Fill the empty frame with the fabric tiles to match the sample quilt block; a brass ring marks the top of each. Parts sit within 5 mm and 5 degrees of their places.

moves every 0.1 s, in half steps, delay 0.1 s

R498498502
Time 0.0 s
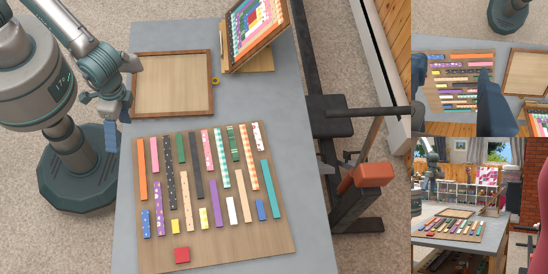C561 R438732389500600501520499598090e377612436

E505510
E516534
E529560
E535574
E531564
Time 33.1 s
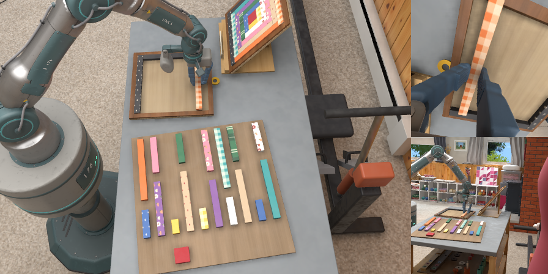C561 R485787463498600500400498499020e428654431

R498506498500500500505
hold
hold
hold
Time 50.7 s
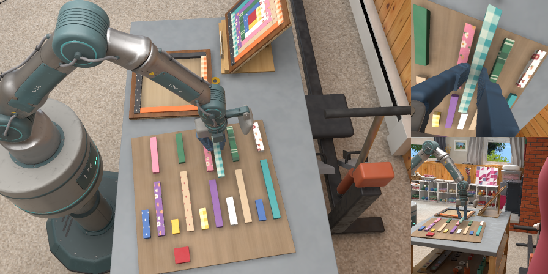C561 R503780396507600501599493511020e432647394

R431496586500504500500
R432498587502504502500
R431498585502504502500
R430496584
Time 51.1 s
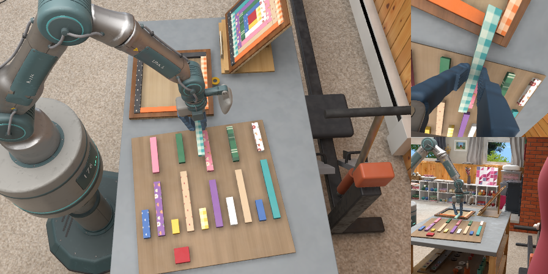C561 R488779414507600500599493509020e424641404

R428498584502502500500
R431498584502504500500
R431498585502504502500
R432498585502504502500
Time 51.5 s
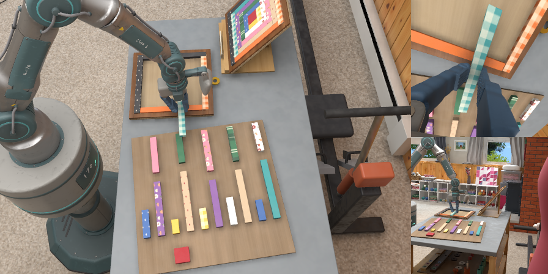C561 R474779432507600500600493506020e416637414

R431498584
R431498584502502502500
R432496583502504502500
R438498573
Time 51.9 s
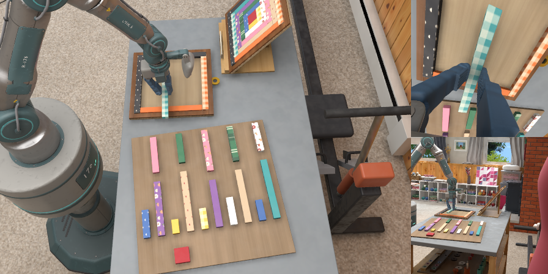C561 R459779451507600499600493504020e409636423

R450502562502502500500
R464508545
R479514523
R490514508502500502500
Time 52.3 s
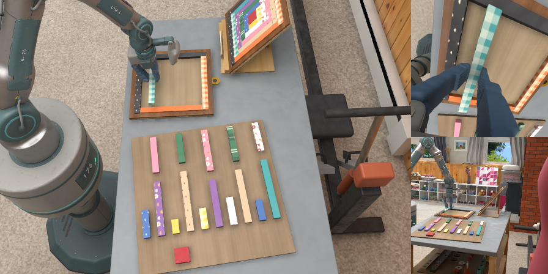C561 R449780464507600499600493502020e404636431

R496506502
hold
hold
hold
